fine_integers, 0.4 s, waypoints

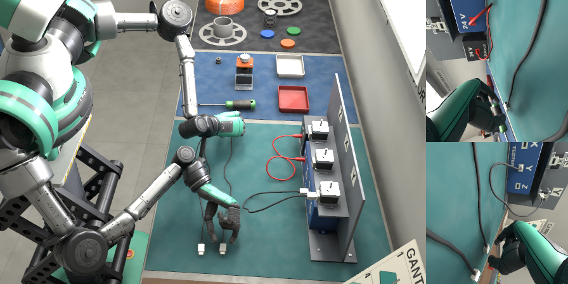R 472 -202 893, 3 -81 -59, 100 4 0, 14, tips 16 27 124, 15 68 125, 7 43 74, -10 40 66, -22 40 59. L 475 215 892, -1 81 -59, -100 -2 -1, 14, tips 15 -26 124, 15 -67 125, 7 -44 75, -10 -40 66, -21 -39 60. Base. Camera 499 -865 1840, -6 73 -68, 100 7 0
47189,-20244,89288,16136,16820,-8229,1373,1552,2675,12397,1530,6786,12543,654,4310,7431,-972,4028,6589,-2181,3954,5923,47518,21471,89193,-16778,16358,8470,1416,1468,-2641,12448,1500,-6713,12547,659,-4402,7472,-963,-4027,6568,-2148,-3863,5994,0,0,0

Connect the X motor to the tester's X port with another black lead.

47143,-20230,87455,16092,16856,-8190,1360,1567,2734,12369,1519,6828,12530,650,4320,7452,-970,4021,6570,-2167,3955,5930,47452,21454,87447,-16857,16301,8504,1417,1450,-2587,12481,1453,-6739,12553,655,-4396,7475,-966,-4018,6567,-2129,-3865,6001,9,2,2
